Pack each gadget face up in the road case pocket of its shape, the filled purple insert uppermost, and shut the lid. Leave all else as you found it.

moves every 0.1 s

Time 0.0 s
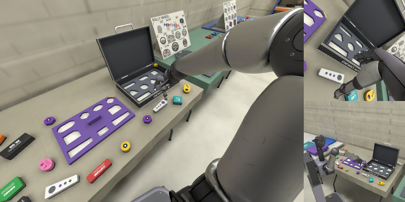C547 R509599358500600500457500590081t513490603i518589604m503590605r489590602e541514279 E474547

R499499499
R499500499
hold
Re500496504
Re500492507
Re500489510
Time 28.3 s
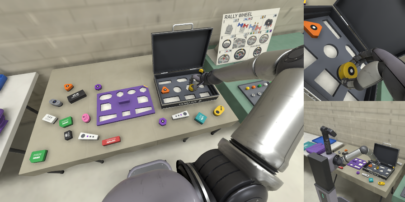C557 R561642366499600500480500598036t513513604i519562605m505562605r491536547e575542295 E486557

R563500550500537498500
R559508548501536499500
R553520544501533499500
R540530534501525499500
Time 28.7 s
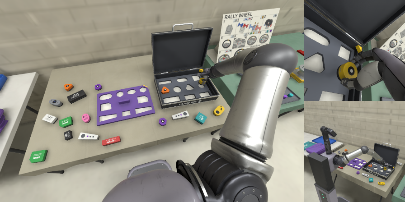C557 R584645383499600499524501597036t513513604i519562605m505562605r491536547e566549306 E486557

R523534521501515499500
R509529509
hold
R499507500
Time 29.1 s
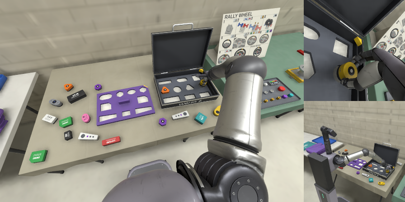C557 R588654387500600500533500594036t513513604i519562605m505562605r491536547e562561311 E486557

hold
hold
Rt500518496m501491497
hold
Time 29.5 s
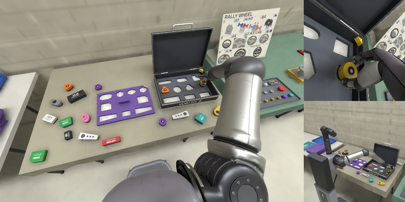C557 R588655387500600500533500594036t512513604i520562605m505562605r491536547e562562311 E486557

hold
hold
hold
R499498499
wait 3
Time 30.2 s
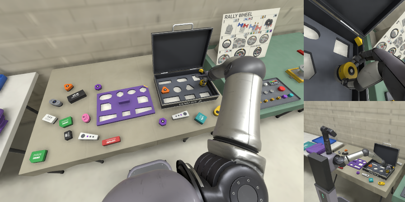C557 R588654387500600500533500594036t512513604i520562605m506562605r491536547e562562311 E486557

R499503499500500499500
R499507499
R499510500501500499500
R499510500501500499500
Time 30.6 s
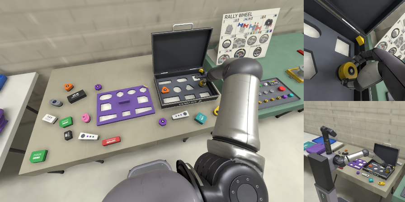C557 R588657387501600501533499594036t512513604i520562605m506562605r491536547e562563312 E486557

R499509499t502518497
R499508499
hold
R500503499
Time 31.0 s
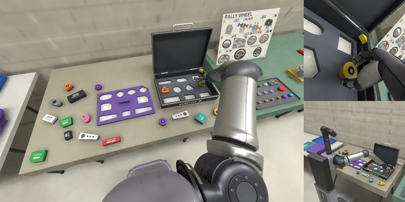C557 R588660387501600501533499594036t512513604i520562605m506562605r491536547e562566312 E486557

hold
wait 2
Rt501514498i499494499m499493498
Rt500505500i500498500m500498500
Rt500499500i500501500m500501500
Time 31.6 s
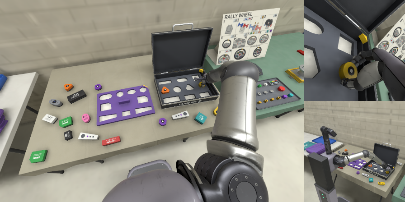C557 R588660387501600501533499594037t512513604i520562606m505562605r491536547e562566312 E486557

Rt500498500i500502500m501502500
Rt500497500i500504500m500503500
Rt500496500i500504500m500504500
Ri500505500m500506500r500499504
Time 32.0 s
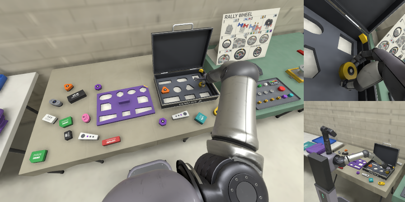C557 R588660387501600501533499594044t512509605i520566606m506565606r491536547e562566312 E486557

Rt500499500m500505500
Rr500500505
Rr500499505
Rt500501500m499500500
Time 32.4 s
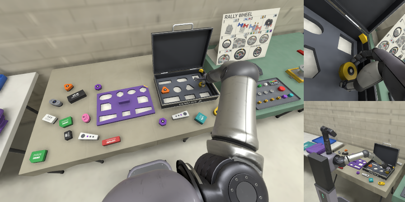C557 R588660387501600501533499594049t512508605i520569606m506570606r492535552e562566312 E486557

Rr500499503
hold
hold
R499496499
R499486499
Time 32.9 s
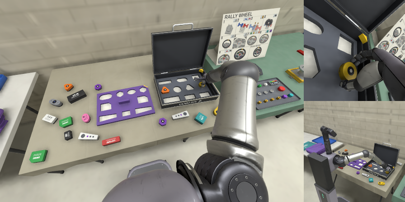C557 R588660387501600501533499594048t512509605i520569606m505570606r492534555e562566312 E486557

R497473496500499500500
R488461484500495500500
R476457468500490500500
R465465452500485500500
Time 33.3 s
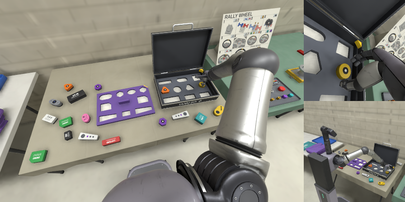C557 R583648381501600501527498596048t512509605i520569606m505570606r492534555e563554309 E486557

R457477441499481500500
R451489436499478501500
R448495434499477501500
R448499433499477501500
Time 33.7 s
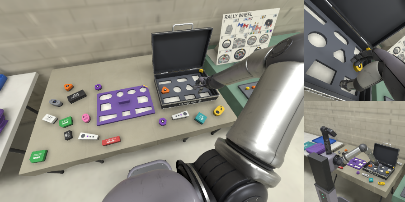C557 R568644362501600501504499600048t512509605i520569606m505570606r492534555e569540298 E486557

R448499433499477501500
R448501432499477501500
R449505434499478501500
R453517439499479500500
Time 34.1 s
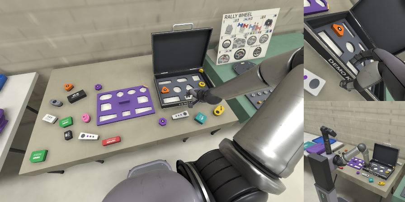C557 R552645340500600501479499598048t512509605i520569606m505570606r492534555e573534291 E486557

R459529448499482500500
R472536464499488500500
R485535480
R494524492
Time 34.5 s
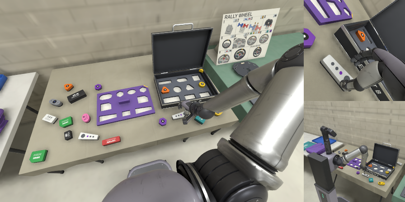C557 R544655329501600500467500594048t512509605i520569606m505570606r492534555e574541295 E486557

R498513497
hold
hold
hold
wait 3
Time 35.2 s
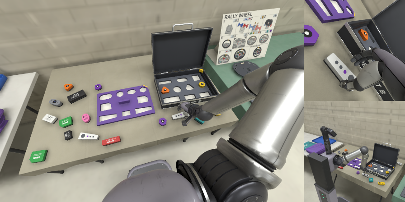C557 R543658329500600500466500594048t512509605i520569606m505570606r492534555e575544297 E486557

R499500500
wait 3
R499505500
R499511500500499501500t501505500i500498500m500497500
R500516500t500502500m500498500
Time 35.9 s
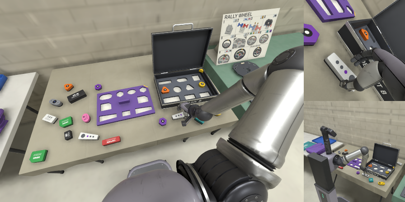C557 R543660329500600500466500594047t512510605i520569606m505569606r492534555e575546298 E486557

R500517500t501506499i500497499m500496499
R500512500500500500500t500499500i500499500m500500499
hold
Ri500501500m500501500
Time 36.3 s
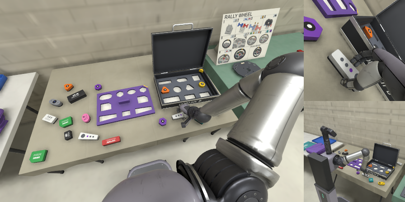C557 R543664329500600500465500594043t513512604i520567605m505567605r492534555e576551299 E486557

hold
hold
Rt500505500i500495500m500496500
hold
Rt500505500m500496500
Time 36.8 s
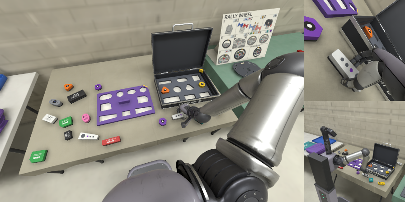C557 R543665329500600500465500594037t513515605i520563605m505564605r492534555e576551299 E486557

Rt500505500i500495500m500496500
Rt500504500i500495500m500496500
Rt500504500i500495500m500496500
Rt500504500i501500500m500496500
Rt500499500i500501500m500496501
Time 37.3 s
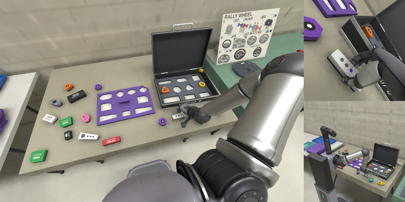C557 R543664329500600500466500594030t513518605i520560605m505560605r492534555e576551299 E486557

Rt500504499i500497499m500499500
Rt501511498i499494499m500497499r500500499
Rt501518495i499491498m500494497r500500498
Rt501518495i499491498m500493497
Rt501518495i499490498m500492497r500500498
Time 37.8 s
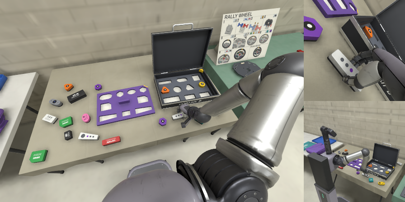C557 R543665329500600500465500594027t513520604i520559605m505559605r492534553e576551299 E486557

Rt501517496r500500498
Rr500500498
Rr500500498
hold
Rr500500498
R499492499
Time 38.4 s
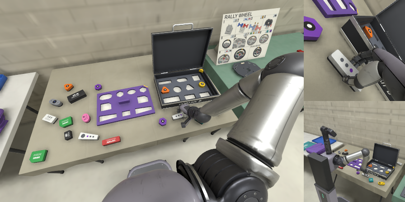C557 R543665329499600500466500594027t513520604i520559605m505559605r492534550e576551299 E486557

R499479499
R496462500500496500500r500501498
R491447501500488500500
R485447502500478500500
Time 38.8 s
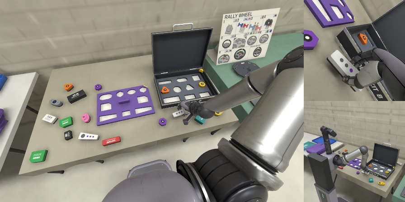C557 R542652329499600500459500591027t512520604i520558605m505559605r492535548e575542295 E486557

R479460503500468500500
R474478503500461500500t503517496r500501499
R472490504500458500500
R471496505500457500500
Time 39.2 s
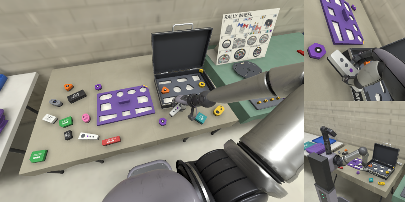C557 R533645330499600499425500566027t513519605i520558605m505559605r492536547e582540286 E486557

R472498505501456499500e529548499
R472499505501456500500e521550506
R472499505501457500500e509545514
R472499505500457500500e496535522
